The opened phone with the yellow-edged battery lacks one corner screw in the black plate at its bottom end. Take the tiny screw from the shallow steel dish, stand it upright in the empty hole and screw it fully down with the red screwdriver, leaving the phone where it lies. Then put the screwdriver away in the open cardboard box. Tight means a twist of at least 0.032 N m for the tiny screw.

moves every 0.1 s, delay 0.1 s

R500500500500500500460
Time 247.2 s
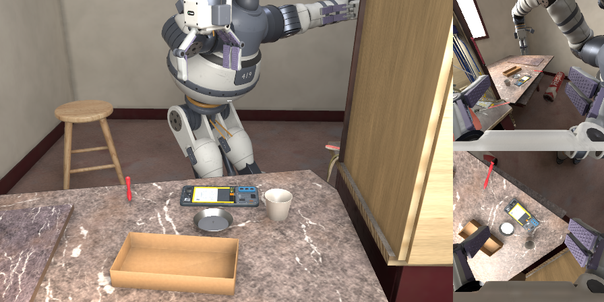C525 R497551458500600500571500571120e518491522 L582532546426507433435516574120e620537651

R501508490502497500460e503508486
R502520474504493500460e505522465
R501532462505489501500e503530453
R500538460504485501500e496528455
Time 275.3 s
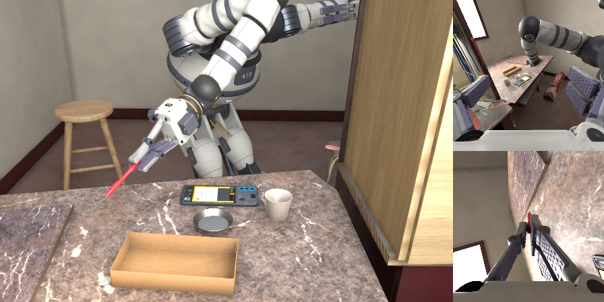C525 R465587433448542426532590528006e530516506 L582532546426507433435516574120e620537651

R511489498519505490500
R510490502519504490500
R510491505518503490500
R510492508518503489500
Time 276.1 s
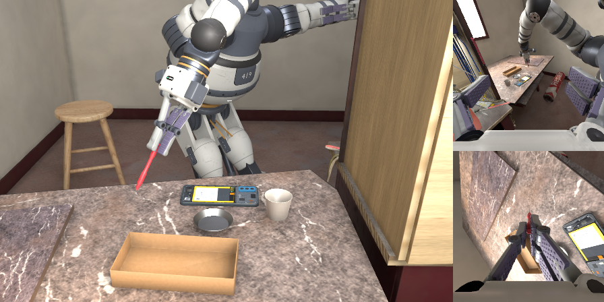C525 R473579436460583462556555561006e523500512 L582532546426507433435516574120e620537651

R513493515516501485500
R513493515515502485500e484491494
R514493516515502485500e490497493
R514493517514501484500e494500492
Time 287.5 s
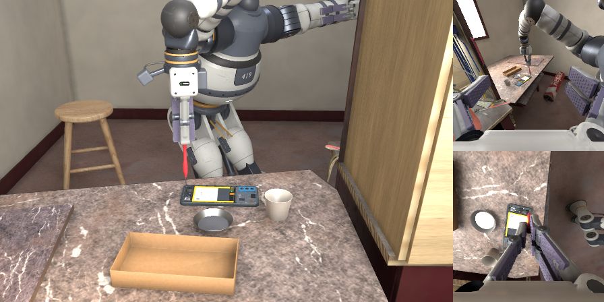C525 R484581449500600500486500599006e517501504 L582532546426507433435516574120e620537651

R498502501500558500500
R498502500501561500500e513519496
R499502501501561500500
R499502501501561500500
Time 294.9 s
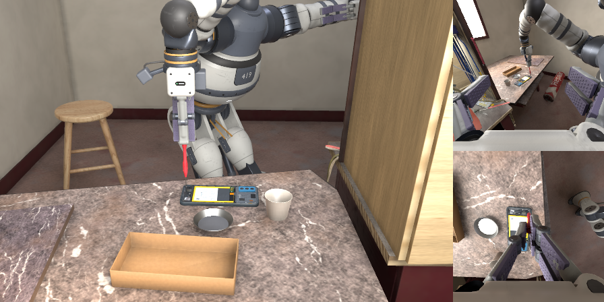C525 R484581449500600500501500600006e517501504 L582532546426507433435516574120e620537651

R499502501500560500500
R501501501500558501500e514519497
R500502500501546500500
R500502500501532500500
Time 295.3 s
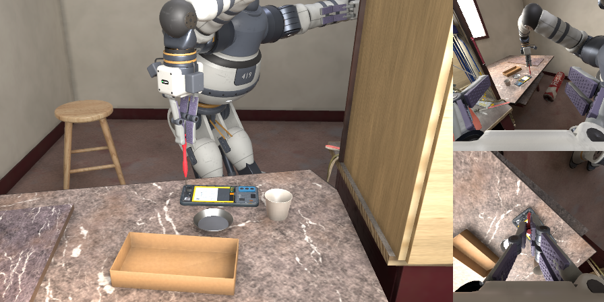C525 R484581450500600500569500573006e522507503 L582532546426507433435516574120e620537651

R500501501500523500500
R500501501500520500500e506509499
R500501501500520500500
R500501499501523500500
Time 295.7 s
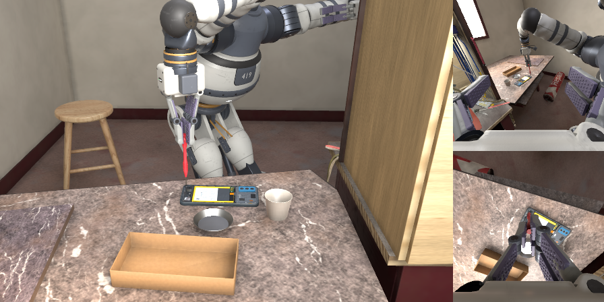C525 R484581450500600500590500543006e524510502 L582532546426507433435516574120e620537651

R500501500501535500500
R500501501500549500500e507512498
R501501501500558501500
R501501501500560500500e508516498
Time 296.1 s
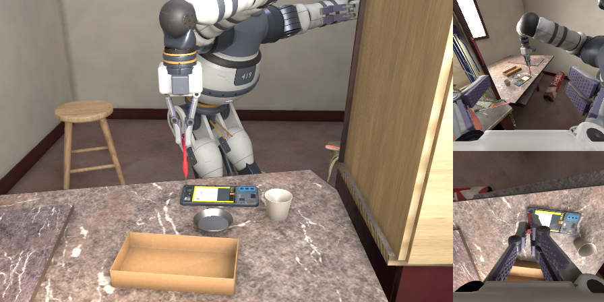C525 R484581450500600500600500500006e525513502 L582532546426507433435516574120e620537651

R501501501500560500500
R501501501500560500500e506514498
R501501500500560500500
R501501500500558500500e504514496
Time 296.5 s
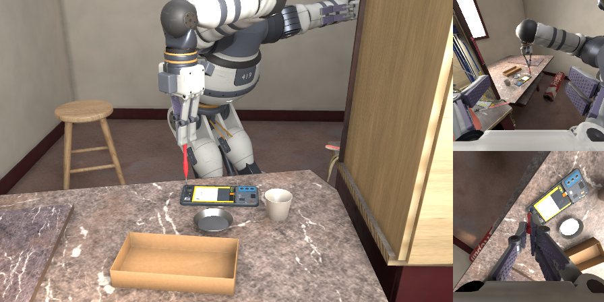C525 R484581450500600500569500428006e528518501 L582532546426507433435516574120e620537651

R501501500500545500500
R501501500500531500500
R501501500500522500500
R500501500500520500500
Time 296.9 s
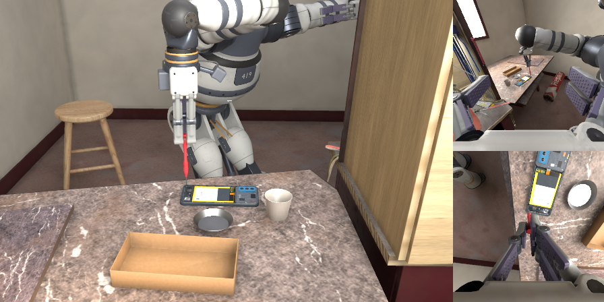C525 R484581450500600500514500401006e529522500 L582532546426507433435516574120e620537651

R499501500500520499500e501506498
R499501500500520499500
R500501500500520500500
R501501500500519500500
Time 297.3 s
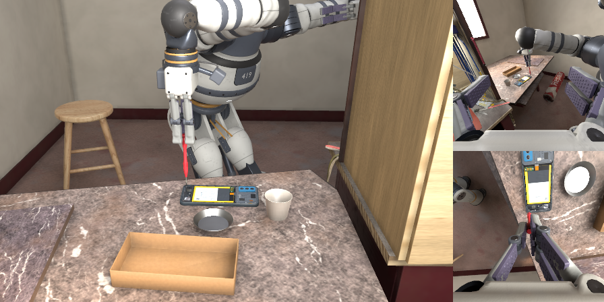C525 R484581450500600500487500401006e530524500 L582532546426507433435516574120e620537651

R501501500500519500500
R500501499500520500500
R500501499500520500500e501507498
R500501499500522500500
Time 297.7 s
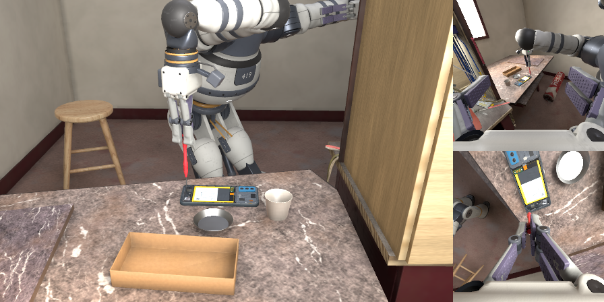C525 R484581450500600500461500408006e530525500 L582532546426507433435516574120e620537651

R500501500500534500500
R501501499500548500500e502510498
R501501499500557500500
R500501499500557500500
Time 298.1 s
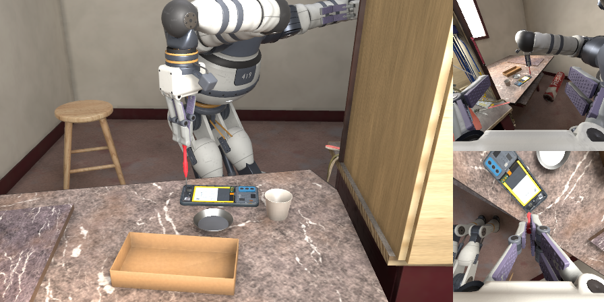C525 R484581450500600500425500433006e531527499 L582532546426507433435516574120e620537651

R500501499500546500500e500507497
R500501499500531500500
R500501499500522500500
R500501500500520500500
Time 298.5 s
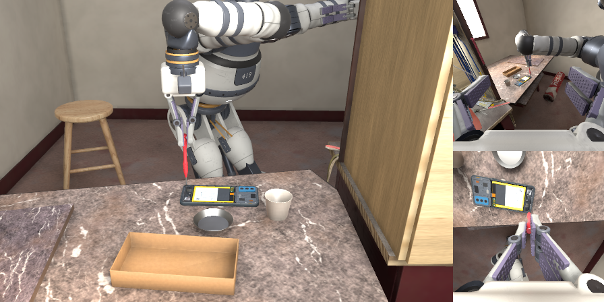C525 R485581450500600500401500489006e531530498 L582531546426507433435516574120e620536651

R500501500500520500500
R500501500500518500500e500504499
R500501500500512500500
hold
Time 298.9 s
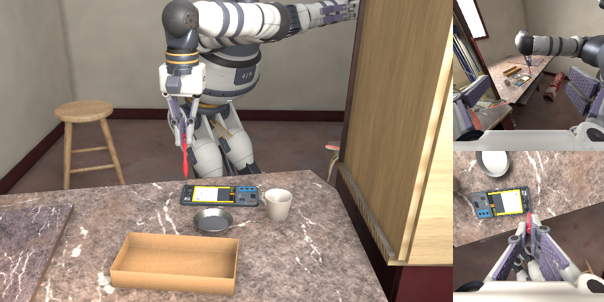C525 R485581450500600500401500516006e531531498 L582532546426507433435516574120e620537651

hold
hold
R500498500
R500496500500496500500
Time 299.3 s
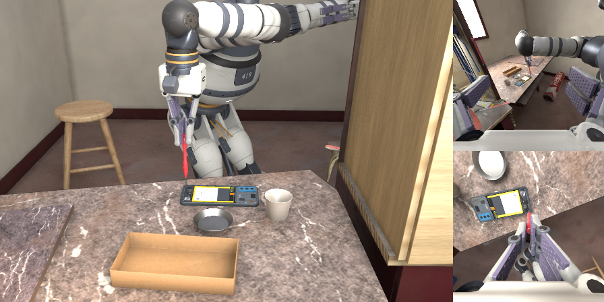C525 R485581450500600500402500521006e531532498 L582532546426507433435516574120e620537651

R500496500500478500500e499496500
R500498501500457500500e498494500
R500500501500443500500
R500500501500440500500e499492502
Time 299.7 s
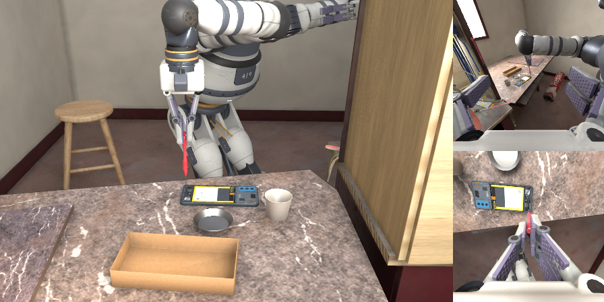C525 R484580450500600500401500484006e531530498 L582532546426507433435516574120e620536651

R500500500500440500500
R499500500500440500500
R499499500500441500500e498488503
R499499500500440500500
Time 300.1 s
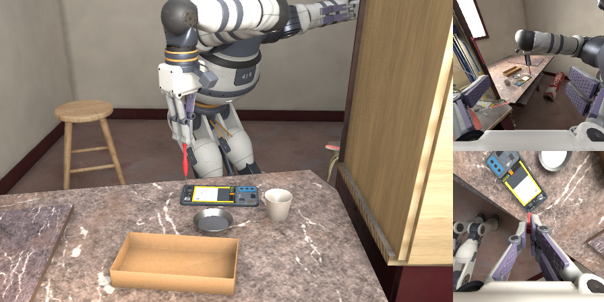C525 R484580450500600500443500418006e530526499 L582532546426507433435516574120e620537651

R499500500500440500500e498491502
R499500500500440500500
R499500500500440500500e497489503
R500500500500441500500
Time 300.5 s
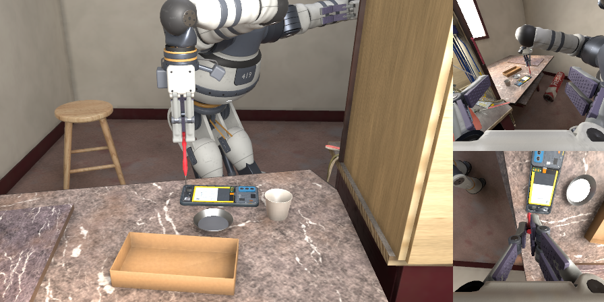C525 R484580450500600500519500402006e529522500 L582532546426507433435516574120e620537651

R500500500500440500500e496488503
R500499500499440500500
R499500500499440500500e495487503
R499500499500441500500
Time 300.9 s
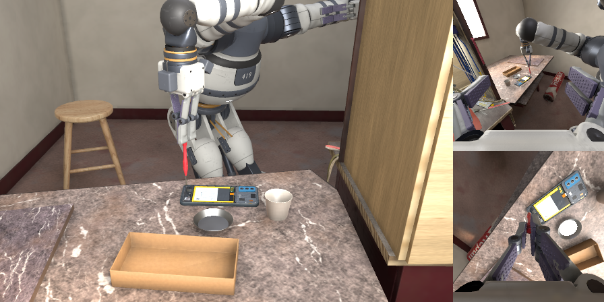C525 R484580450500600500584500446006e527516501 L582532546426507433435516574120e620537651

R499500499500440500500e493488501
R500500499500440500500
R500500499500441500500
R501499499500441500500e492485504
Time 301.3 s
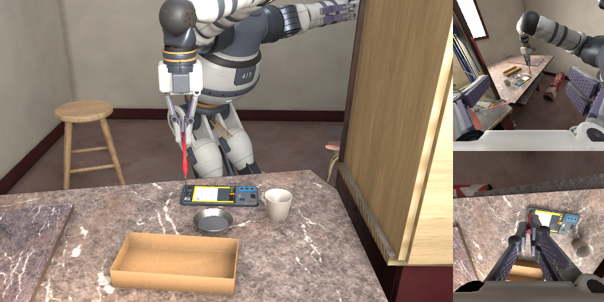C525 R484580450500600500597500523006e524511502 L582532546426507433435516574120e620537651

R501499499500440500500
R501500499500440500500e491486504
R501500500499440500500
R501500501499441500500e488484504
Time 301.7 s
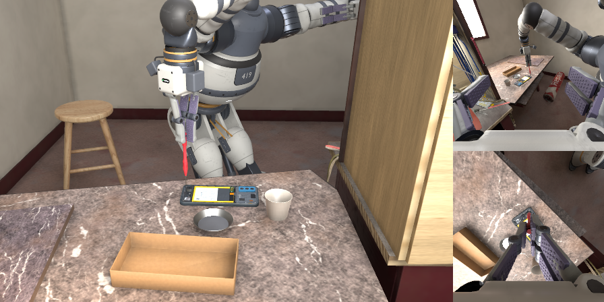C525 R484580449500600500551500586006e520505503 L582532546426507433435516574120e620537651

R501499500500440500500e491489503
R500499500500444500500e495494501
R501500500500462500500
hold
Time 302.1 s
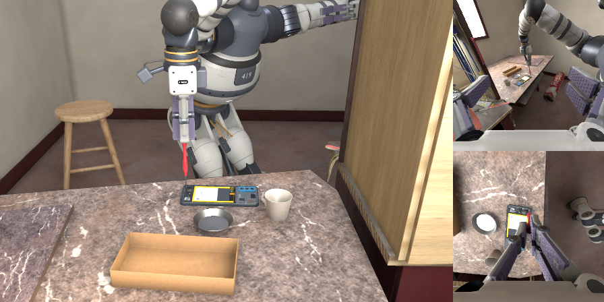C525 R484580449500600500478500597006e517501504 L582532546426507433435516574120e620537651

hold
R500500499500500500500
hold
hold
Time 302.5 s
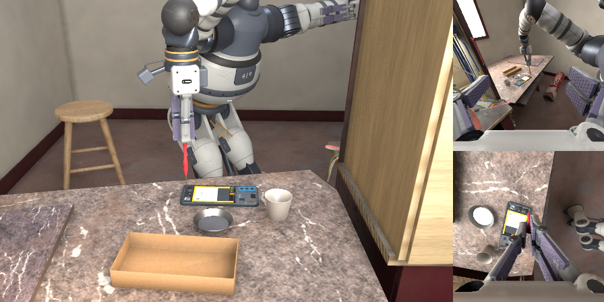C525 R484580449500600500471500596006e516500504 L582532546426507433435516574120e620537651

R500501500
R500503500
hold
R500503500500501500500
R500502500500507500500
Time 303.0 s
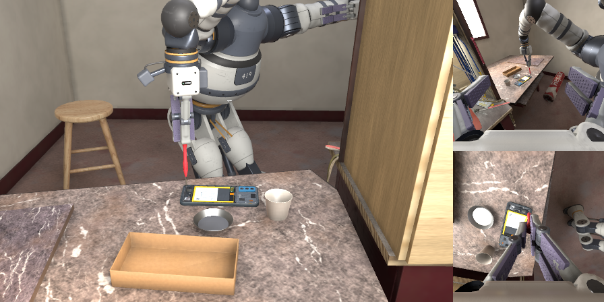C525 R484580449500600500471500596006e516500504 L582532546426507433435516574120e620537651

R499501500500516500500
R499501500500527500500e508509499
R499501500500537500500
R499501501500548500500e513516497
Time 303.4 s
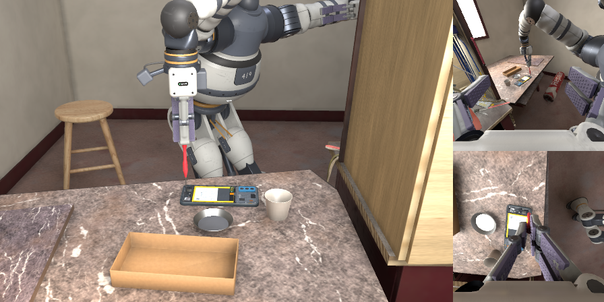C525 R484581449500600500489500599006e517502504 L582532546426507433435516574120e620537651

R499501501500556500500
R499501501500559500500
R499501500501560500500e511518496
R499501500501560500500
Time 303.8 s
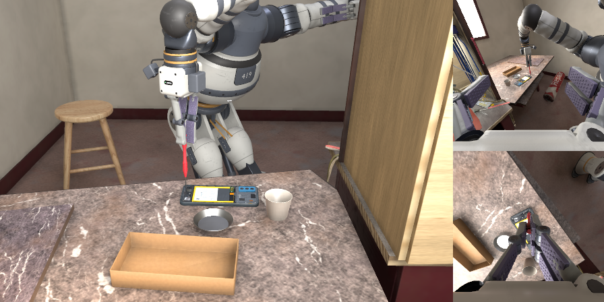C525 R484581449500600499555500583006e522507503 L582532546426507433435516574120e620537651

R499501500501558500500
R500501501500545500500e507512498
R500501501500531500500
R501501501500522501500
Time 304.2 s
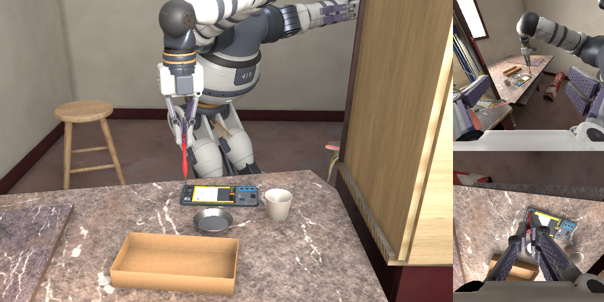C525 R483581450500600500597500524006e525513501 L582532546426507433435516574120e620537651

R500501501500520500500
R500501501500520500500
R500501499501522500500e502506498
R500501500501534500500e504511497
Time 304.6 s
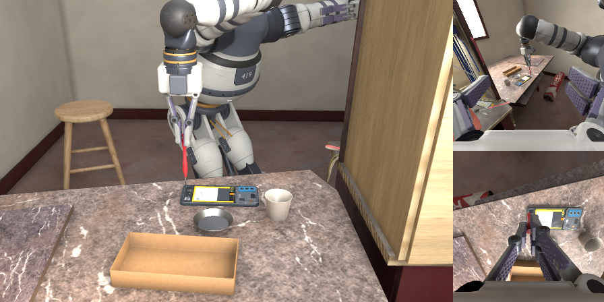C525 R484581450500600499600500495006e526514502 L582532546426507433435516574120e620537651

R501501501500548500500
R500500501500558500500e506514498
R501500501500560500500
R501500500500560500500e504515496
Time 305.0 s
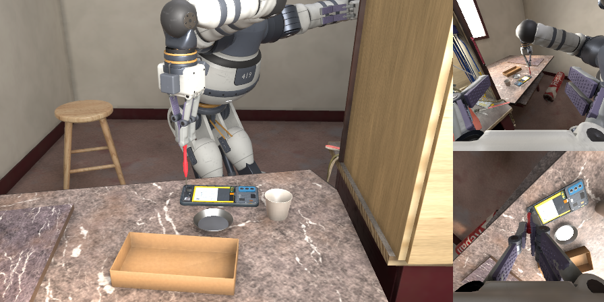C525 R484581450500600500581500441006e528519501 L582532546426507433435516574120e620537651

R501501500500560500500
R501501500500560500500
R501500500500560500500e502511497
R501501500500560500500
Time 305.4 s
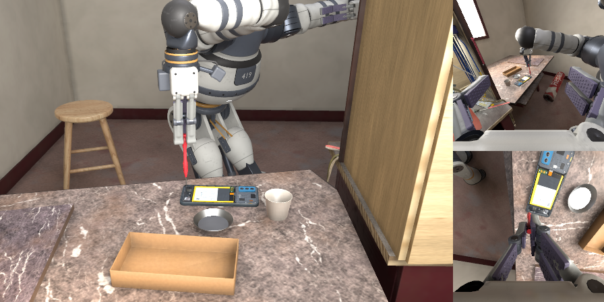C525 R484581450500600500514500401006e530523500 L582532546426507433435516574120e620537651

R501500499500558500500e502512497
R501500499500546500500
R500500499500531500500
R500500500500522500500
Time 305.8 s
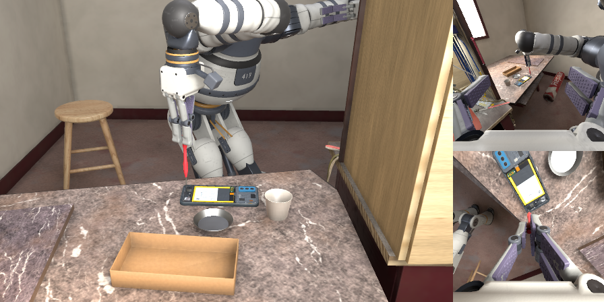C525 R485581450500600500443500418006e531528499 L582532546426507433435516574120e620537651

R500501500500520500500e501505499
R500501500500519500500
R500500499500522500500
R500500499500534500500e500505498
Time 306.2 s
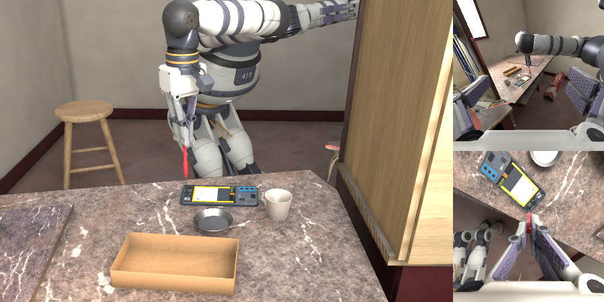C525 R485581450500600500422500437006e531529499 L582531546426507433435516574120e620537651

R500500499500548500500
R500501499500557500500e502509498
R500500500499556500500
R500500499500538500500e501508499
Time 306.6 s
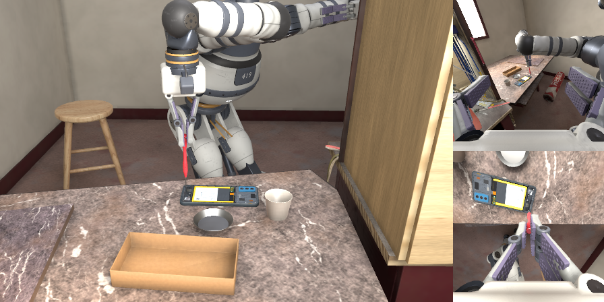C525 R485581450500600500401500490006e531531498 L582532546426507433435516574120e620537651

hold
R500501500500503500500
hold
hold
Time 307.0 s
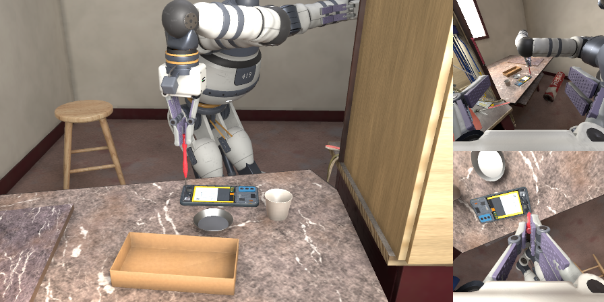C525 R485581449500600500403500523006e531533498 L582532546426507433435516574120e620537651

hold
R500497500
R500495501500496500500
R500495501500478500500
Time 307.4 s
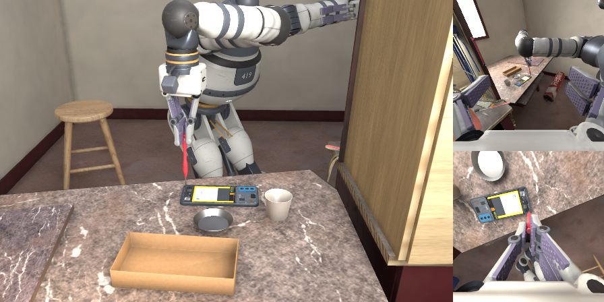C525 R485580450500600500403500523006e531533498 L582532546426507433435516574120e620537651

R500498501500457500500e499493501
R500500501500444500500
R499500501500441500500e500492503
R499500501500440500500
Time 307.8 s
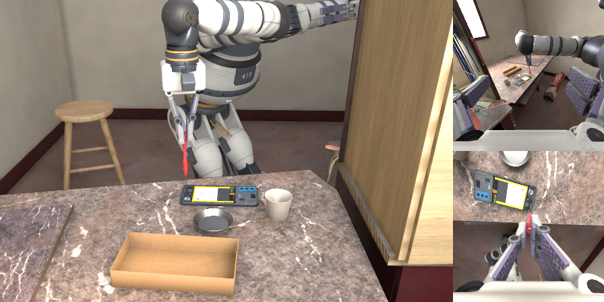C525 R485580450500600500406500467006e531530498 L582532546426507433435516574120e620537651

R499500500500440500500e499492502
R499499500500440500500
R499499500500440500500e498492501
R499500500500440500500
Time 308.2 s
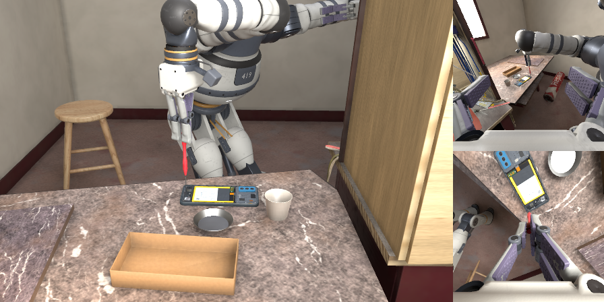C525 R484580450500600500458500409006e530526499 L582532546426507433435516574120e620537651

R499500500500440500500
R499500500500440500500e497488503
R499500500500440500500
R499500499500440500500e497489503
